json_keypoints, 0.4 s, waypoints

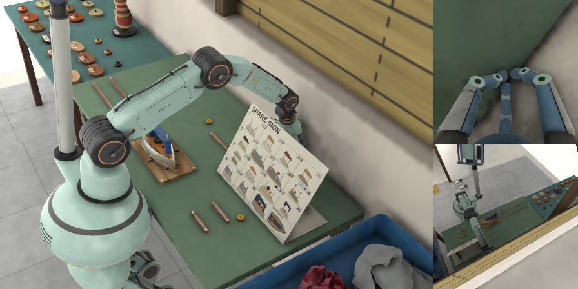R 661 -16 17, 22 0 -98, 98 1 22, 13, tips 0 -6 146, 16 10 146, -16 10 146. Base. Camera -335 -1155 1246, 39 67 -63, 86 -51 0
{"arm": {"points": [635.5, -16.4, 134.1, 645.2, -16.5, 13.4, 677.6, -16.1, 20.5], "thumb": [0.0, -6.0, 145.7], "index": [16.2, 9.6, 146.2], "middle": [-16.5, 9.6, 146.4]}, "base": [0.0, 0.0, 0.000]}

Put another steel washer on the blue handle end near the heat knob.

{"arm": {"points": [630.5, -16.0, 131.7, 636.7, -16.5, 10.4, 673.6, -16.0, 18.1], "thumb": [0.0, -13.5, 149.1], "index": [16.2, 9.8, 146.3], "middle": [-16.4, 9.7, 146.5]}, "base": [0.0, -0.1, 0.000]}
